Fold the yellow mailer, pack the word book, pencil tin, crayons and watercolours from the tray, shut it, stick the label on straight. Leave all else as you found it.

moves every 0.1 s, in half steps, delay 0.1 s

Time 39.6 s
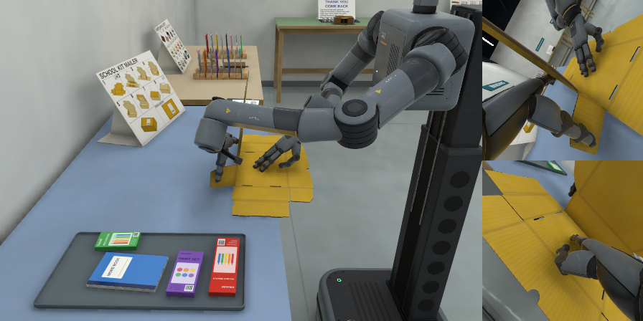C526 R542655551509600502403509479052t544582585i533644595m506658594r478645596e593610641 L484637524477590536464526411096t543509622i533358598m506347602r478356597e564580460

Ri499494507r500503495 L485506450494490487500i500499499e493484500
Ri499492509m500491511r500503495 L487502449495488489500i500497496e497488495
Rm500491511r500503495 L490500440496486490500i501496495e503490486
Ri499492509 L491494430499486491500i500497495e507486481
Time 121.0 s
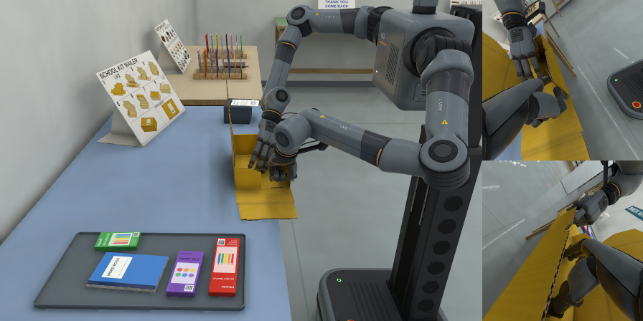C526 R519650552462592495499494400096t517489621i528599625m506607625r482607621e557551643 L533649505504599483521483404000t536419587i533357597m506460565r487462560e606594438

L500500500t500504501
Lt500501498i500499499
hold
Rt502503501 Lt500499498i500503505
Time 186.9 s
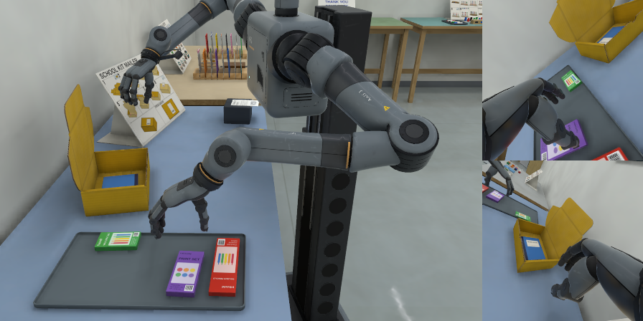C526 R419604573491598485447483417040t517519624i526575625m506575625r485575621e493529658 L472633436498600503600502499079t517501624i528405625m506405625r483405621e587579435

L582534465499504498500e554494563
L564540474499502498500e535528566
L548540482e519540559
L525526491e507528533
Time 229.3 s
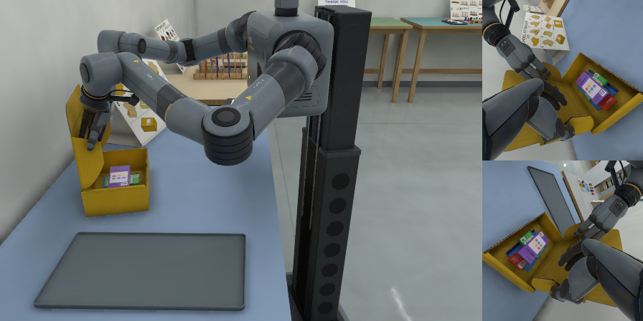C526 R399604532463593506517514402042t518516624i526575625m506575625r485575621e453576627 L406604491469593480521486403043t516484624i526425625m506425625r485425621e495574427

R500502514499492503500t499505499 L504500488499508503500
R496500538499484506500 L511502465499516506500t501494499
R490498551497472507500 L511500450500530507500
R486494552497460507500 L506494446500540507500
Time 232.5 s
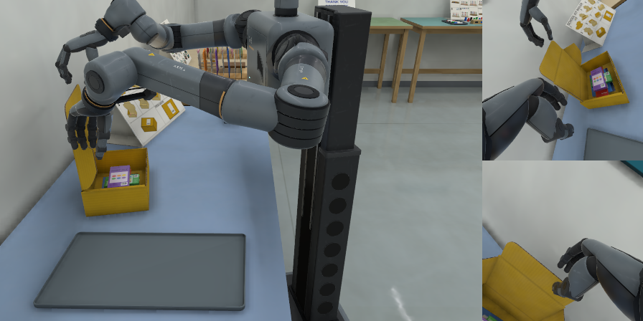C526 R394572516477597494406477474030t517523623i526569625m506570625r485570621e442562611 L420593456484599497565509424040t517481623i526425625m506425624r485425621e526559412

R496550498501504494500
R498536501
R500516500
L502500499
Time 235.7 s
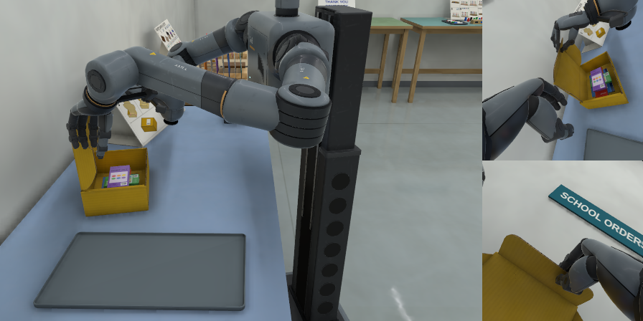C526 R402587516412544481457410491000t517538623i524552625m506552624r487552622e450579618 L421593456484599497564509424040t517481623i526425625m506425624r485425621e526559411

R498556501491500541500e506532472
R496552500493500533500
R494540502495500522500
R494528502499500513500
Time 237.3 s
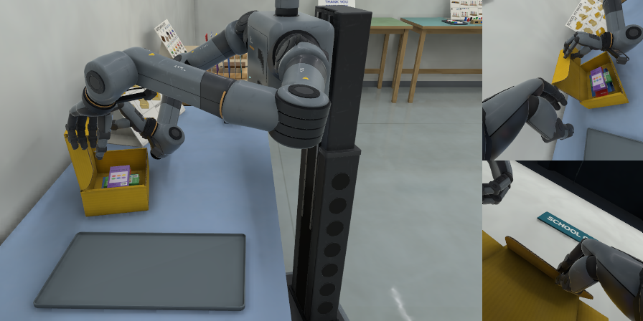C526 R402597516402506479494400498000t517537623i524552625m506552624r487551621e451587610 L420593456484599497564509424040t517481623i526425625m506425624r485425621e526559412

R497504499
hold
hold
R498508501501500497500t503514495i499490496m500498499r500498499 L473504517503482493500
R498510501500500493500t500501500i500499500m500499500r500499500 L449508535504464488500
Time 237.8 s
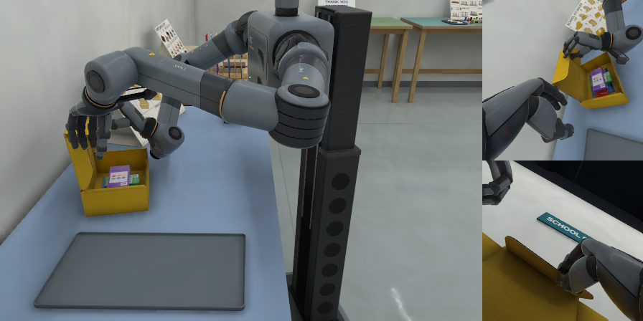C526 R402597516402505479495400499000t517537623i524551625m506552624r487551621e451587610 L420593456485599497566508425040t517481623i526425625m506425624r485425621e526559412

R503504501503500486500t500499500i500501500m500501500r500501500 L437510547506458487500
R509492504505500478500t500499500i500501500m500502500r500502500 L439512546506458487500
R525478506508500464500t500499500i500505501m500502500r500503500 L442510544506458487500
R539468509509500451500t500499500i500502500m500503500r500503500e505482537 L448508540505460490500
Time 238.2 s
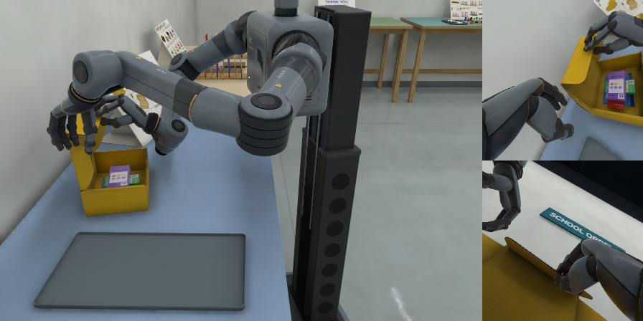C526 R404596516404518479482402496002t517534624i524552625m506554624r487553621e452587613 L407595465496600499586503449040t517481623i526425625m506425624r485425621e512564415

R545464512511500446500t500492499i501513499m500509500r499510500e504480533 L469504527503474493500
R542462511511500443500t500487500i502521497m500514501r499515500e502484522 L490502511
R533460510513500442500t500484500i503526494m500512500r498518500e499484513
R520456509515500441500t500490500i502517497m500512500r499512500e492480503
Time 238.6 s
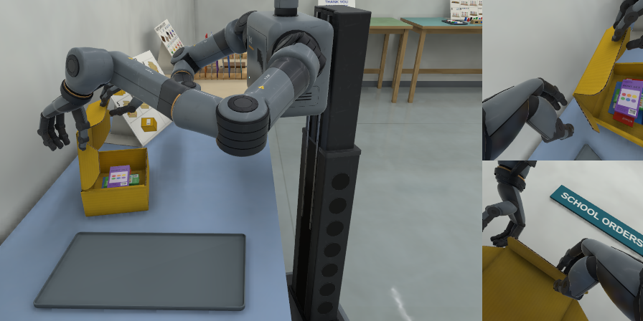C526 R413590519420557482444418488025t517525623i525567624m506565624r486565621e453583620 L402596470501600500593499463040t517481623i526425625m506425625r485425621e502566420

R502456511513502442500t500496500i500505501m500508500r499507500e485474495
R487458513513502442500i500497503e480470491
R477458519512498445500
R472460527513494449500
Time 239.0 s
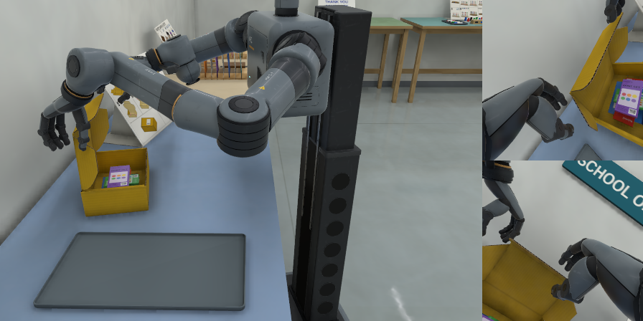C526 R413582522452587489415451481041t516518624i526577624m506575624r485575621e450577620 L402596470500600500593500463040t517481623i526425625m506425624r485425621e503566420

R465460541510488460500
R458462557507484474500
R452466573503478486500
R446474579502472492500
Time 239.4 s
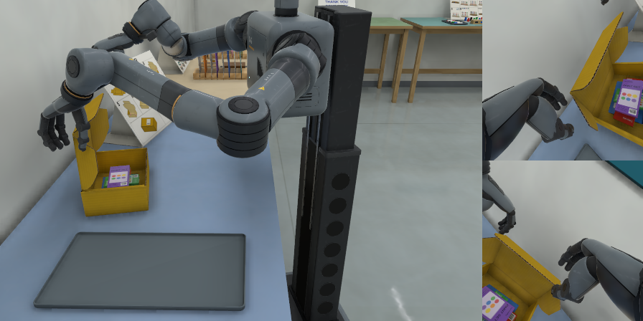C526 R406574532477597493408476469040t516518624i526575624m506575624r485575621e450571625 L402596470500600500593500463040t517481623i526425625m506425625r485425621e503567420

R445494570504470491500
R449518554507470489500
R452548533510468486500
R455570519512466485500
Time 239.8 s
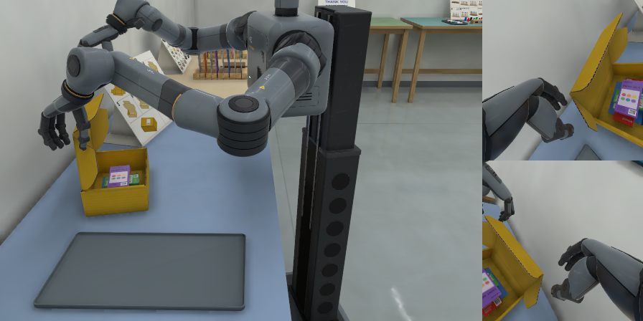C526 R395574546487599493416485448040t516518624i526575624m506575624r485575621e457568637 L402596470500600500593500463040t517481623i526425625m506425625r485425621e503567420

R456582513513466483500
R461578510511468484500
R477548505506480491500
R492518503
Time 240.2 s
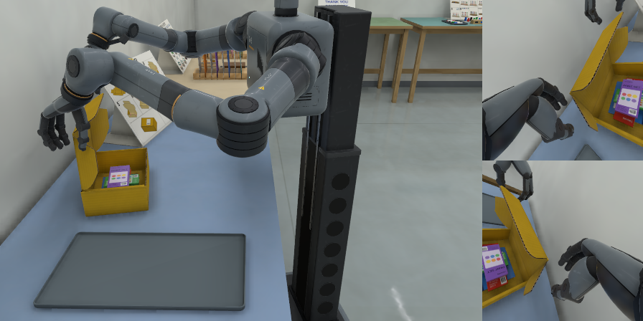C526 R386591549500600500430500428040t516518624i526575624m506575624r485575621e456570635 L402596470500600500593500463040t517481623i526425625m506425625r485425621e503567420

hold
hold
R503498501500500500500
R500500500
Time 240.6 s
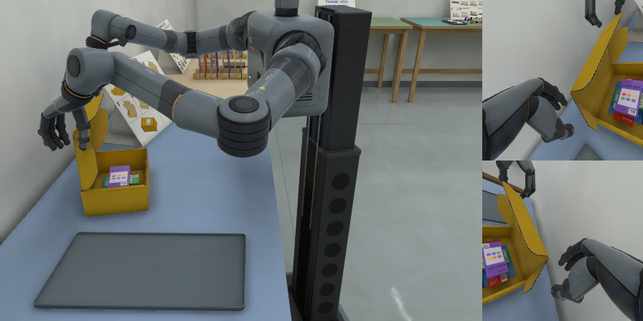C526 R386592549500600500431500428040t516518624i526575624m506575624r485575621e456571634 L402596470500600500593500463040t517481623i526425625m506425625r485425621e503567420

R501514494 L498510508499500503500
R505534482500500504500 L497528521499500506500
R509548473499500506500 L496536531499502506500
R511550469499500506500 L497532533499502506500
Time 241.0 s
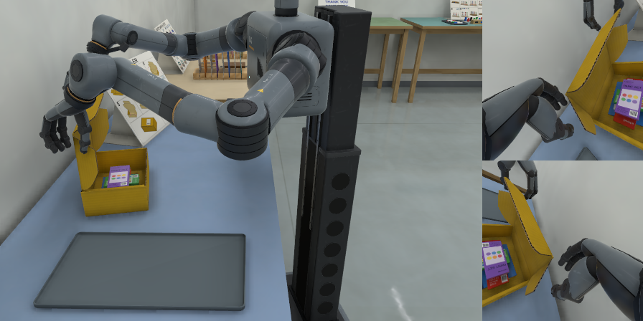C526 R387597546498600500431499427040t516518624i526575624m506575624r485575621e456572634 L401600473498600500593502463040t517481623i526425625m506425624r485425621e502568420

R512540471 L498520534
R512528471499502503500 L500510533499500503500
R512516471 L502504532
R516506469 L504502528499500503500
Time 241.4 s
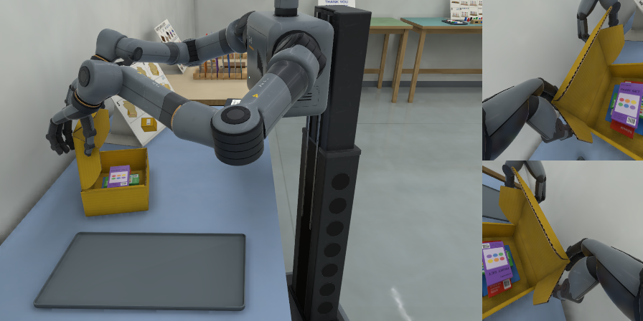C526 R389604540496600499431497428041t516518624i526575624m506575624r485575621e457577632 L401604480496600499592504462040t516482623i526425625m506425624r485425621e500572422

R516502473500500504500 L509502525498500508500
R520504480498500511500t501501500 L519506519498500515500t501499500
R530508491496500519500t502503500 L530510517496500524500t502498500
R538514497494500528500 L540514518494500532500
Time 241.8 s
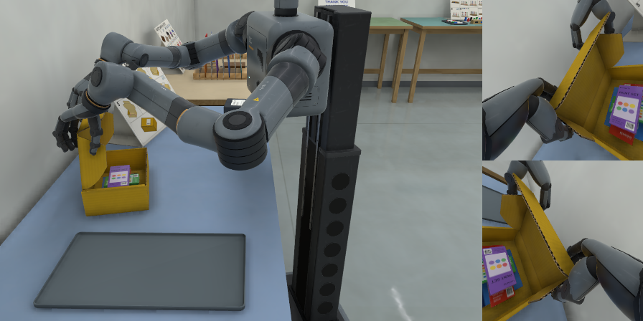C526 R393605535490600498431492428044t514515624i526575624m506575624r485575621e457580630 L403605484487599498592511462042t515483623i526424625m506425625r485425621e502574422

R542520502494500535500t504505500 L543520515492500536500t503497500
R544524505493500538500t504506500 L542524514492500536500t504497501i500502499
R542528506492500540500t504507500 L539526513492500536500
R541532505492500540500t504506500 L535530511491500539500
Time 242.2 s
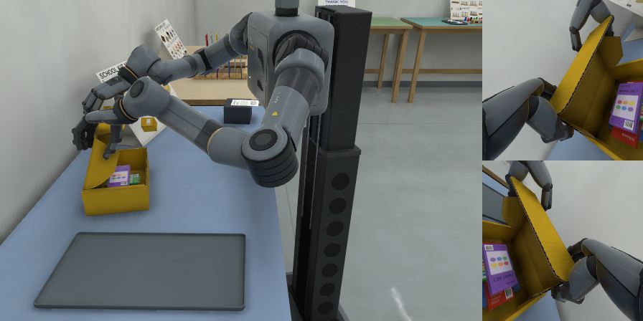C526 R401608536465593492436470429042t515516623i526575624m506575624r485575621e467587637 L411608486461592492586533461042t516483624i526424625m506425625r485425621e515582420

R537536502492500540500t504506500e580556513 L533532510491498539500t503497500i500502500e573566522
R534538502492500540500 L531534508492498536500
R534540502492500540500t504505500 L528538506492500536500
R532542501492500540500 L525538506491500539500t502496499
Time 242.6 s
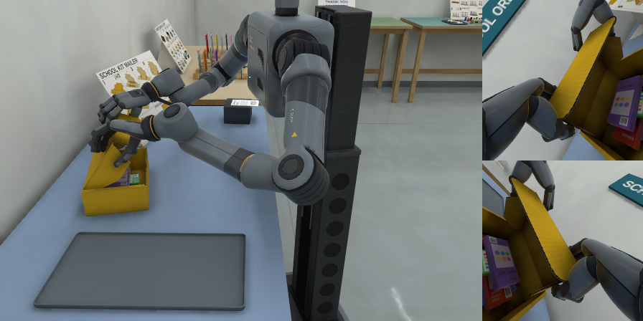C526 R407614538439578487449448432040t516519624i526576624m506575624r485575621e485598641 L417614488437577487574553458041t517483624i526425624m506425624r485425621e531595424

R523540499492500536500i500499500 L519536504493498533500
R518534498494500528500t504503500 L515530505494498525500
R512528497497500521500 L508522505496500519500
R510520494494500520500e609556414 L507516503496500519500
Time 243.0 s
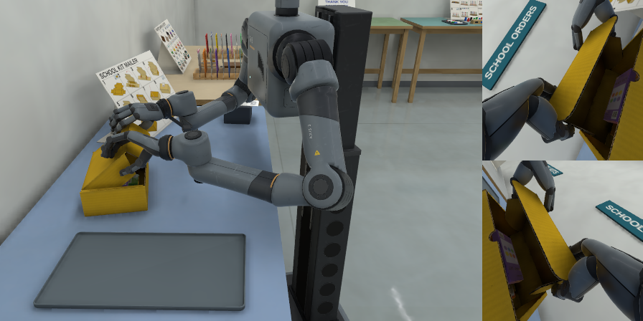C526 R412619538422561483463434435039t517520624i526576625m506575624r485575621e507612635 L421620488422560484560566456041t517483623i526425624m506425624r485425621e548610439

R510524496496500517500t503502499e631556374 L507518503496498517500t502495500e546542591
R507526500e595534397 L507518503497498507500e528522558
Rt503502500e541512448 Lt502494500i500500501
R499508498i500498500
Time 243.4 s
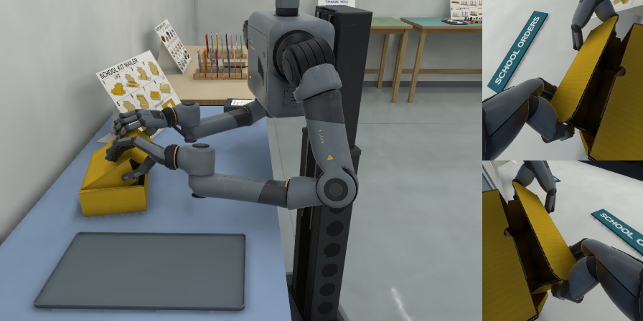C526 R413622538417553482469430436040t517520623i526576625m506575624r485575621e528621617 L422622488417553483554570454041t517483624i526426624m506425624r485425621e557617455

Rt503501500 Li500499500
Ri500497500
R500500496t502499500i500498500m500502500r500502500 L498498501t502497500i500497499m500498500r500498500
R496486486498498497500t502499500e429482571 L495490496503498498500t502504500i501492500m500492500r499492500e493500493
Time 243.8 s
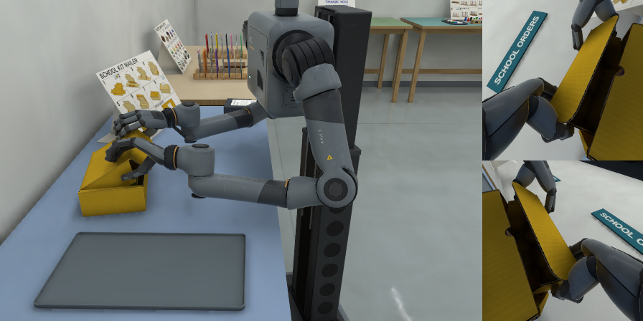C526 R413622538417553482469430436040t518519623i526576625m506575624r485575621e530621615 L422622488417553483554570454041t517482624i526425625m506425625r485425621e557618455

R490486492500500493500t502499500i500499500e368446629 L491488494503500493500t502511500i501487500m500487500r499487500e488496484
R484496512505506490500i500501500e369430619 L488494496501502490500t502518500i501484500m500484500r499485500e479490471
R482494521505508490500 L488494496501500490500t503520500i502483500m500483500r498483500
R486490511504504488500e460476523 L489490490502500489500t503521498i502484499m500483500r498483499
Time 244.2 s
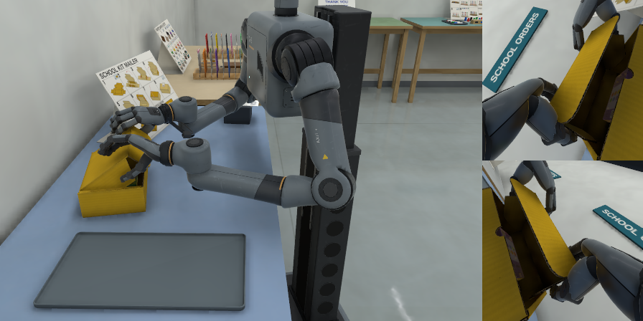C526 R411620539420558483465432436044t518516623i526576625m506577624r485577621e509612635 L420620488419557485557568454072t517497624i528409625m506409625r484410622e554616451

R480478513504504483500t500502500i500501500e451468524 L485480476504500483500t502521494i501489499m500487500r499489499
R469468522506504475500t498500500e429446538 L477474465504502476500t500515494i501494499r499493500
R461468536506502472500e426424547 L474470455503502472500r500496500
R459468547506502472500t498499500e437412550 L476468444505500471500t498497502
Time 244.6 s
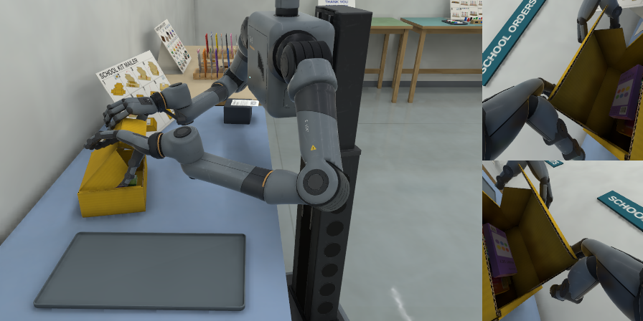C526 R406616543429569486454440434043t518517623i526577625m506577624r485577621e497604642 L416616482428568487566561455096t519520619i529394623m506393625r482394621e544605432

R461468558504502473500 L482468431505500471500t498492504
R465466560504500476500 L486472426504502473500
R489454531504500469500 L481484451502512473500
R516438495503500460500 L469494482498522471500e442392473
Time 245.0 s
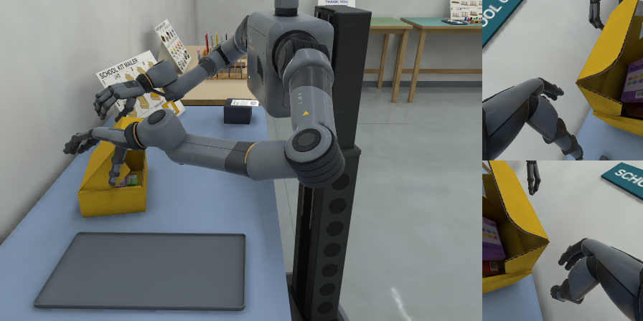C526 R399609555444582490443453432044t517517623i526577625m506577624r485577621e486583652 L413610468444582491576547455096t517514621i529395624m506393625r482393621e535580416

R528436477504500457500 L462498493495526470500e430402487
R531444473505500459500 L466502498495526470500e434414497
R531446473503500460500 L467500500496526472500e435430506
R528452470504502462500 L467498500497524473500e430448513
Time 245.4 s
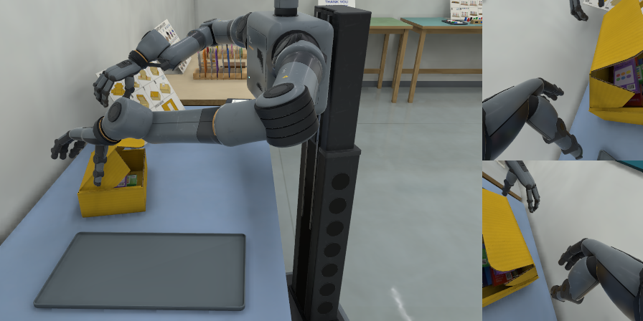C526 R406597550472596492433474431044t517517623i526577625m506577624r485577621e475563653 L406611466462592496575528440096t517513622i529395624m506393625r482393621e521558412

R524460459506508461500 L462498503496526472500e426478521
R519470448506514461500 L458502505496528467500e419504530
R513482430509524461500 L457506511497530466500e411514540
R508496412516534462500e402508382 L457510518497530469500
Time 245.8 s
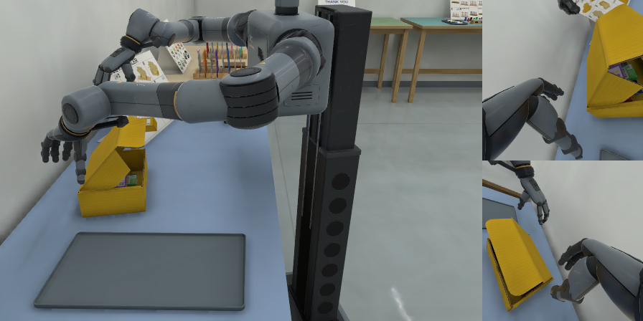C526 R412589541500600498423498436044t517517623i526577625m506577624r485577621e463559645 L398611467483599499565510425096t517513622i529395624m506393625r482393621e505553417

R506504401520540461500e407496365 L466518529498522478500
R507506399520544464500e425480360 L478524536499514487500
R509508399520544464500e445474362 L490532540498506494500
R512506403520544464500 L496532545499502498500
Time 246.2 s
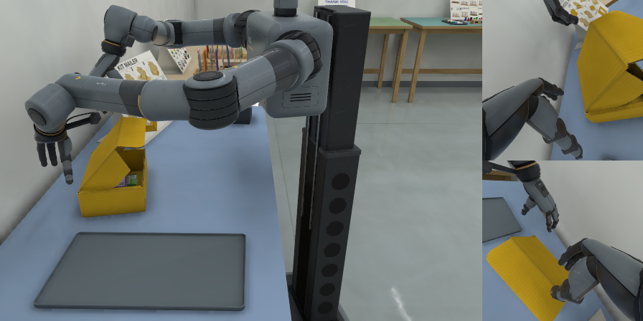C526 R414590520530595508412530464044t517517623i526577625m506577624r485577621e444558617 L392616473499600500554500416096t517513622i529395624m506393625r482393621e489557427

R512504429514532474500 L497534547
R506502468507514489500 L495538548
R500500496 L496528538
L500510522
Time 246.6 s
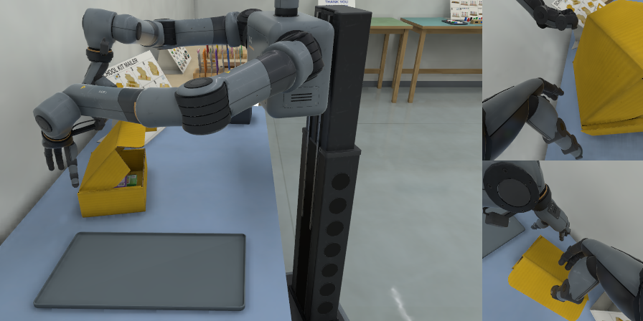C526 R416591507546588509413547485044t517517623i526577625m506577624r485577621e438555595 L391623483499600499554500416096t517513622i529395624m506393625r482393621e484561431

hold
hold
hold
hold
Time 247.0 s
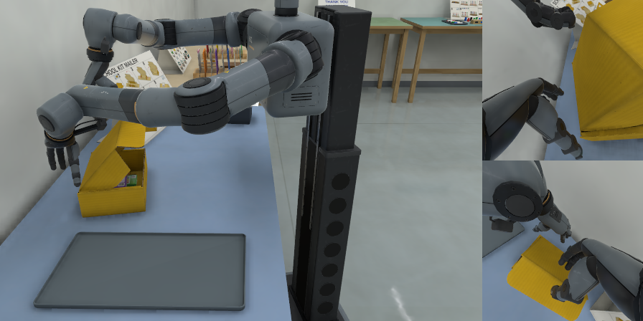C526 R416591508546589509413547484044t517517623i526577625m506577624r485577621e438555595 L391624484499600499554500416096t517513622i529395624m506393625r482393621e484561432

hold
L501498502
hold
hold
